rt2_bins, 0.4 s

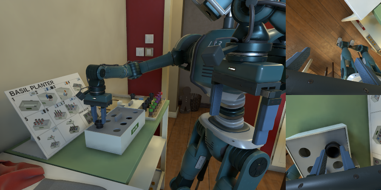R 518 -124 117, 0 0 -100, 83 -55 0, 33. L 253 329 293, 0 -1 -100, 0 -100 1, 110. Base. Camera 507 589 447, -24 -92 -30, -97 25 0

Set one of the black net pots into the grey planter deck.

0 128 128 117 128 128 128 185 128 128 128 128 128 128 0 128 128 128
